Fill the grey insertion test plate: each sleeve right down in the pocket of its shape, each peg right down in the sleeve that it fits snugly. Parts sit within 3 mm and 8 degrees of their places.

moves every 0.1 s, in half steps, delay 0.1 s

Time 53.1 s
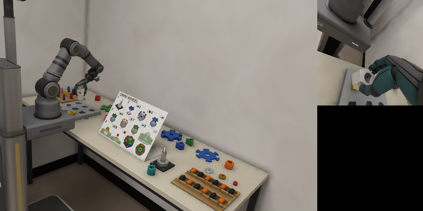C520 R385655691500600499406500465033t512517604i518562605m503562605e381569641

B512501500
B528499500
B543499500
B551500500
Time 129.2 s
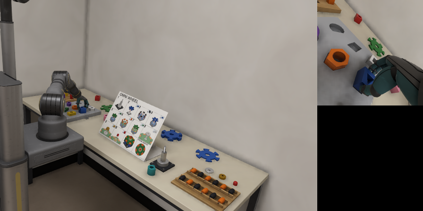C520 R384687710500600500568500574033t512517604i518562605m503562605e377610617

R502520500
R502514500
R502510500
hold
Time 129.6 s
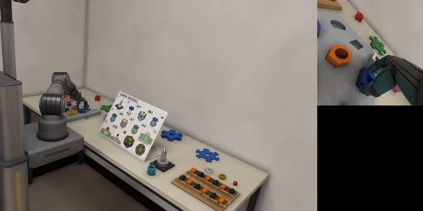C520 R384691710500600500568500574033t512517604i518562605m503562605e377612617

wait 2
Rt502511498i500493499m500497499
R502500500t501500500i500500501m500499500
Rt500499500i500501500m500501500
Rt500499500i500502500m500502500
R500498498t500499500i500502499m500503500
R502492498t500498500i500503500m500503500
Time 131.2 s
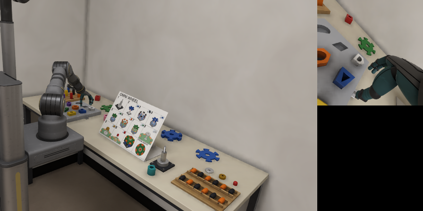C520 R394674703500600501570500572059t513504605i518575606m503575605e381593611

R616400411498512500500
R614400409498512500500
R612400408498512500500
R610400406498512500500
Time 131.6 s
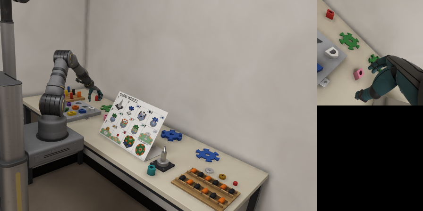C520 R414656687500600501574500567060t513503605i518576606m503575605e389573595

R608400406498514500500
R608404404498514500500
R606424402498514500500
R606446398498514500500
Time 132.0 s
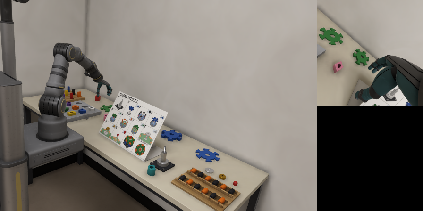C520 R429643673500600501578500562060t513503605i518576606m503575605e392566584

R610472392498516500500
R615488385498518500500
R617506377500518500500
R617518373500518500500
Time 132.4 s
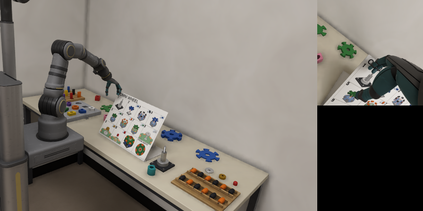C520 R448636654500600500584500554060t513503605i518576606m503575605e395561570

R613528370500518500500
R609536370498518500500
R605544370498518500500
R603550370498518500500
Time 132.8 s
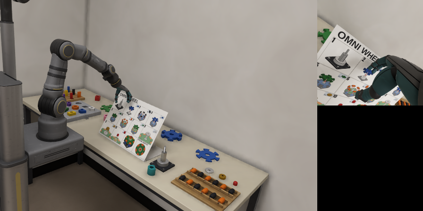C520 R464640635500600500588500547060t513503605i518576606m503575605e396560566

R599554368500518500500
R595558368500518500500
R593562368500516500500
R589566367500516500500
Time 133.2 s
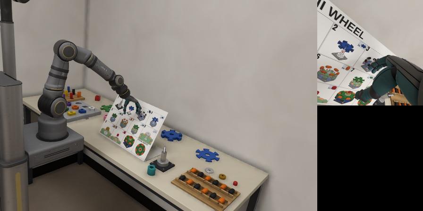C520 R480648614499600500593500538060t513503605i518576606m503575605e400561565

R587570365500514500500
R586570363500514498500
R584574361498514498500
R580574361498514498500
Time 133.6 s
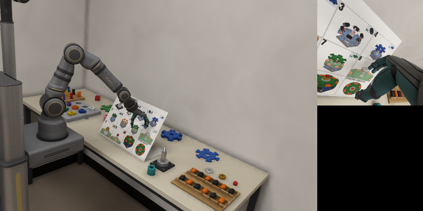C520 R493659593499600500595501530060t513503605i518576606m503575605e411563563

R576576361500514500500
R572576363500512500500
R567574367502510500500
R561570376500508498500
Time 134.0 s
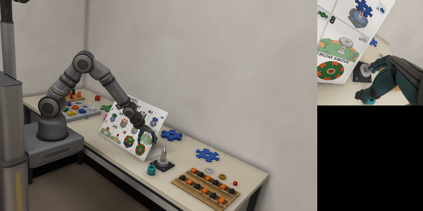C520 R505671570499600500597501523060t513503605i518576606m503575605e426570552

R548566404500508498500
R531560435
R515542467
hold
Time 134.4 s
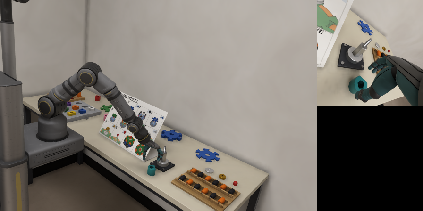C520 R514682553499600500598501519060t513503605i518576606m503575605e434579539

hold
hold
R500500502
hold
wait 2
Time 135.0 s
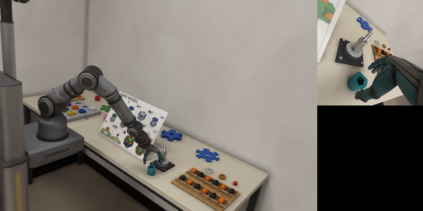C520 R514685551500600500598500518060t513503605i518576606m503575605e436581537

R500500502
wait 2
R502518506500498500500t500505500i500497500m501495500
R502536508
R502548508t500505500i500497500
R502546504500498500500i500496500m500498500
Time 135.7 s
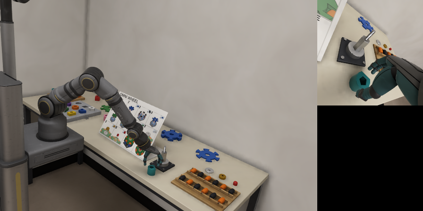C520 R514690552500600500598500519052t513507605i518573606m504571605e438584536

R500530502t500505500i500498500m500498500
R500516500t500501500i500499500m500499500
Rt500503500i500498500m500499500
Rt500498500i500499500m500501500
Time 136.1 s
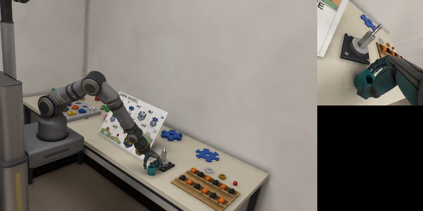C520 R514694552500600500598500520048t513510605i518571606m504570605e440587535

hold
R500500502
Rt500506500i500495500m500494500
Rt500512500i500490500m500488500
Ri500489500m500488500
Rt500503500i500498500m500499500
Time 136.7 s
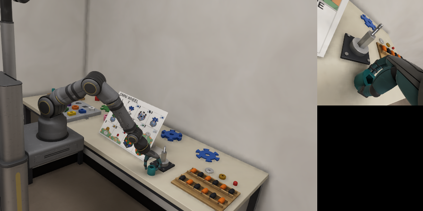C520 R514694552500600500598500520036t513515605i518564606m504563605e440587535

Rt500510498i500495499m500499499
R500500500t501519495i500491497m500497498
Rt502521494i499488497m500494498
Rt502522494i499485496m500490498
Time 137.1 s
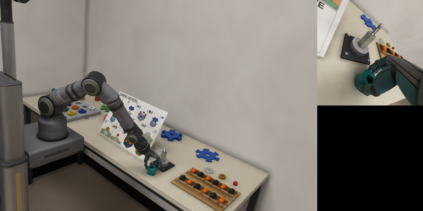C520 R514694552500600500598500520033t513518604i518563605m504564605e440587535

R498488504t502520495
R496466512500502500500
R485440529500506500500t502521494
R472416555500510500500
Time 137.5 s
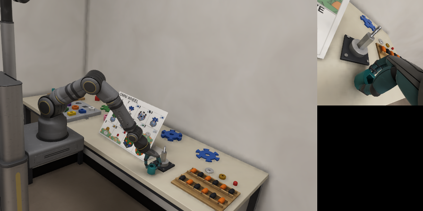C520 R514691553500600500598500519032t513518604i517562605m503562605e439586536

R461406572500516500500
R453404582500520500500
R451410582500522500500
R449424580500524500500
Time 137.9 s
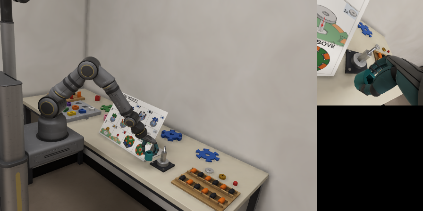C520 R508677564500600500599500511032t513518604i517562605m503562605e431574550

R447440578500524502500
R443460576500528502500e415486619
R439478576500530500500
R435490575500532500500
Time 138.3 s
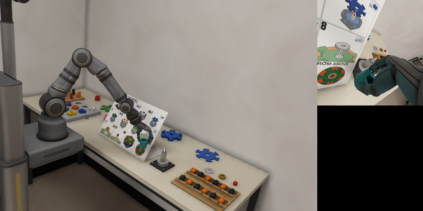C520 R499668576499600501600501497032t513518604i517562605m503562605e418568570

R423496581498536500500e397524614
R406496588498542500500e375538615
R388498594498550498500e352552608
R376498593498554498500t500521494m500491497
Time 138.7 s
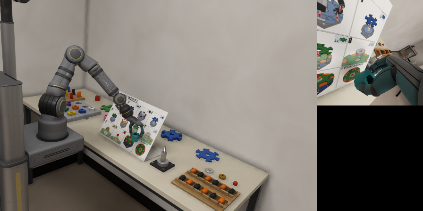C520 R486668590499600501597502477032t513518604i517562605m503562605e403570588

R366504587498556498500
R361514576498554498500
R355524566498552500500
R350530558498548500500
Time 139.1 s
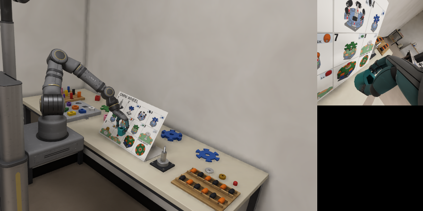C520 R465669604500600501586500449032t512517604i517562605m503562605e378580601

R350532548498544502500
R352530538498538502500
R371526527498532502500
R395520518498522502500
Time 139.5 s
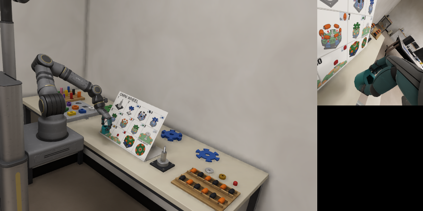C520 R441673613501600501572500430032t512517604i517562605m503562605e359589600

R428514509500514502500
R460510504500508502500
hold
R498502500
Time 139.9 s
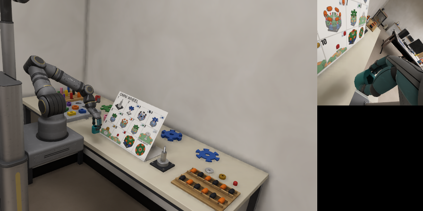C520 R429676615501600501565500424032t512517604i517562605m503562605e351591596

hold
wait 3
R504500498
hold
hold
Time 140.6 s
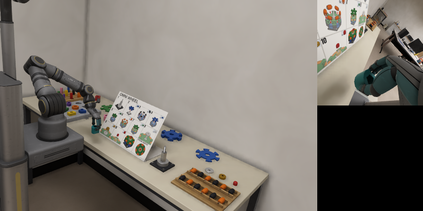C520 R429676615500600500565500424032t512517604i517562605m503562605e351591596

hold
hold
B501502500
B503508500
B507517500
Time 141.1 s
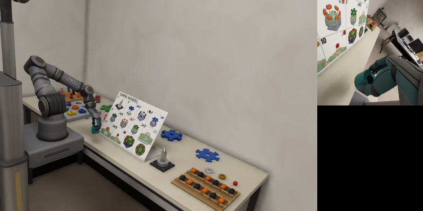C520 R429676614500600501565500424032t512517604i517562605m503562605e351591596

B511526500
B515535500
B518542499
B521550499
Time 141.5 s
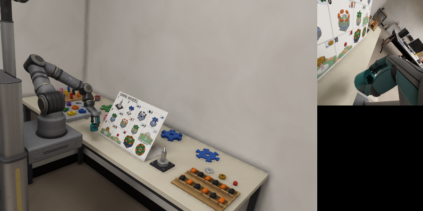C520 R425676623500600501565501424032t512517604i517562605m503562605e347591605

B524556499
B526562500
B527565500
B528568499
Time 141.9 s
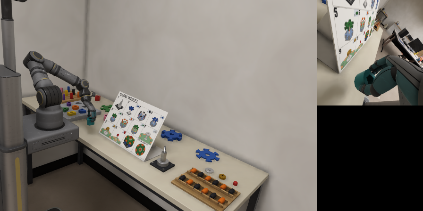C520 R414676644500600501565500424032t512517604i517562605m503562605e336591627

B530569499
B530570499
B529569499
B528567499
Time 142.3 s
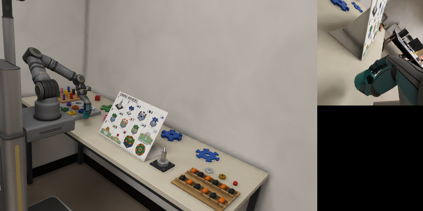C520 R401676671500600500565500424032t512517604i517562605m503562605e323591653

B527563500
B525558500
B522552499
B519545499
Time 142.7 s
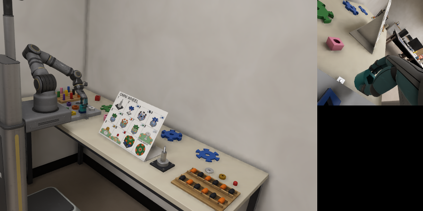C520 R389676696500600500565500424032t512517604i517562605m503562605e311591678

B515537500
B512529500
Rt502522494i500487497 B508520500
B505511500
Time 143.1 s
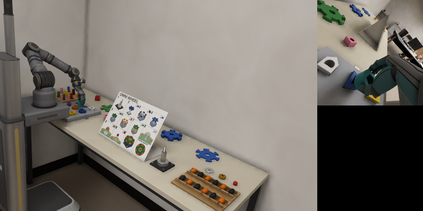C520 R382676711500600500565500424032t512517604i517562605m503562605e304591693

hold
hold
hold
hold
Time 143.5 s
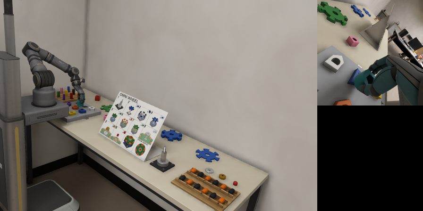C520 R381676714500600501565500424032t512517604i517562605m503562605e302591696

hold
hold
R502498502
R495498520500504500500
R486498545500510500500
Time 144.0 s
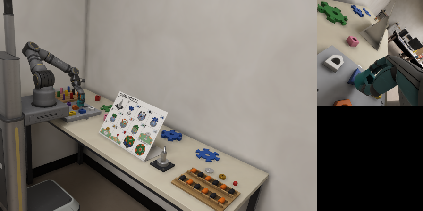C520 R380676714500600500565500424032t512517604i517562605m503562605e302592696

R473498579500520500500
R464500609500528500500
R455506630500536502500
R452514640500540502500
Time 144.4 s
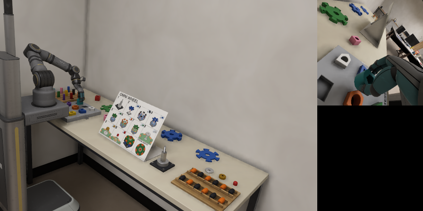C520 R376676727501600500556500417032t512517604i517562605m503562605e305597702

R455522634500538502500
R459530620500532502500
R470538589502522502500
R480542559502514502500
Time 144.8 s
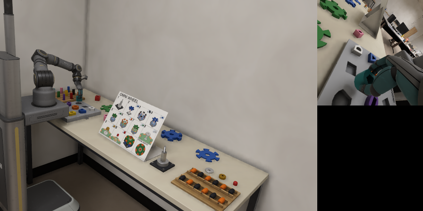C520 R370678746500600499540499408032t512517604i517562605m503562605e312606710

R491532530
hold
hold
hold
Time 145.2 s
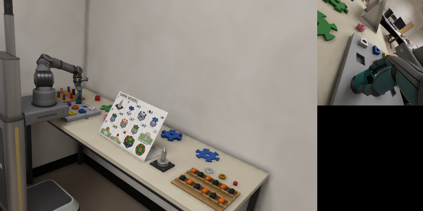C520 R367684754500600500534500406032t512517604i517562605m503562605e318612714

hold
R502500500
R502502502
R500506504
R500508504500500502500
R500510504
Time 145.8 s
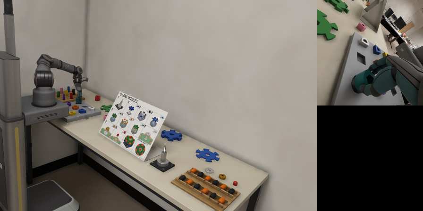C520 R367685754500600500534500406032t512517604i517562605m503562605e318612714

R502510502
R502512500
R502514500
R502514498
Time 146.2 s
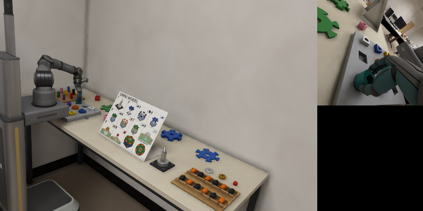C520 R367687755499600500534501406032t512517604i517562605m503562605e319614715

R502514500
R502516500t503522494m501490496
R502520500
R502516500
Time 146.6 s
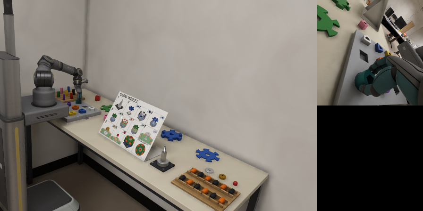C520 R367689755499600500534500406032t512517604i517562605m503562605e319614715

R500514500
R502512500
hold
hold
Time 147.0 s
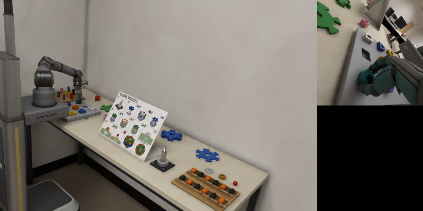C520 R367691755499600500534500406032t513517604i518562605m504562604e319616715

hold
R502500500t501511498i500493499m500495499
Rt500501500i500499500m500499500
R502498500t500499500i500501500m500501500
Rt500498500i500501500m500501500
R502496500t500498500i500502500m500502500
R502492500t500497500i500502500m500502500
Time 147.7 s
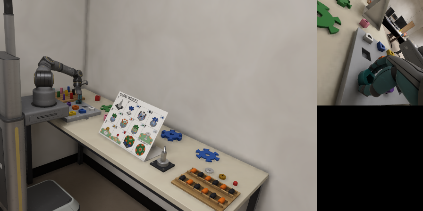C520 R367691755499600500534501406037t513515605i518564605m504565605e319616715

R502474500t500491500i500509500m500509500
R504454502500498500500t500497500i500503500m500503500e492486496
R508448508500490500500t500493500i500507500m500507500e494482496
R511454518500480500500t500493500i500506500m500507500
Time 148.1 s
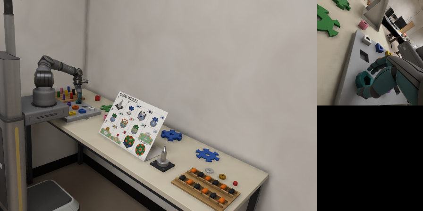C520 R367687755499600500534501406048t513510605i518570605m504570605e319614715

R517468531500462500500m500505500
R522480541500448500500i500503500
R526488547500434500500
R528490551500426500500
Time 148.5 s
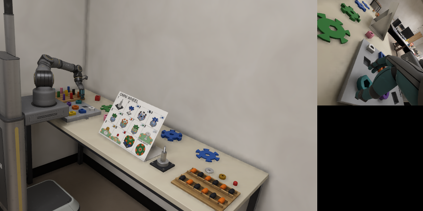C520 R370682761499600500557501418060t513503605i518576605m504575605e319612714

R528492549500420500500
R528492547500420500500
R526492545502418500500
R524492545502418500500e479482487
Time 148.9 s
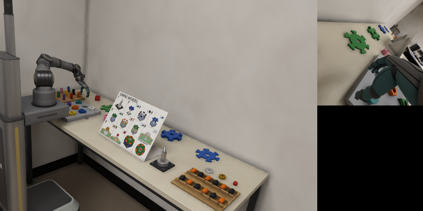C520 R375681769499600499587501450060t513503605i518576605m504575605e317610713

R522494543502418498500e482480489
R524494541502420498500
R522496541502420498500
R522496541502420500500
